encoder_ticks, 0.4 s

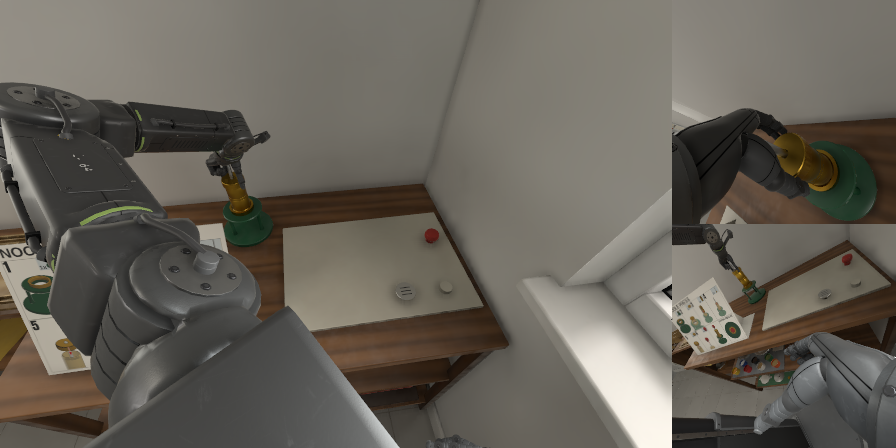R joints 8 47 -41 136 83 -67 40, 205 -28 1015, -79 44 -42, 60 70 -39, 81, tips 13 -10 103, 18 89 104, 3 89 105, -11 90 102, -24 88 86. L joints 52 105 -80 91 59 -66 103, 276 708 1021, 0 0 -100, 17 -99 0, 67, tips 13 0 105, 20 -79 105, 5 -79 105, -8 -34 55, -18 -33 50. Torso joints 831. Base. Head 50 47. Camera 103 63 1501, 43 52 -73, 77 -64 0
2135,2581,1580,3597,2995,1283,2503,81,13,-10,103,18,89,104,3,89,105,-11,90,102,-24,88,86,2641,3240,1138,3086,2715,1297,3220,67,13,0,105,20,-79,105,5,-79,105,-8,-34,55,-18,-33,50,831,0,0,2048,2622,2585

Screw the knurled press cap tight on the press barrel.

2135,2581,1580,3596,2995,1283,2502,81,13,-10,103,18,89,104,3,89,105,-11,90,102,-24,88,86,2641,3237,1139,3082,2714,1294,3219,58,13,-4,105,20,-74,105,5,-74,105,-8,-34,54,-18,-33,50,831,0,0,2048,2620,2584
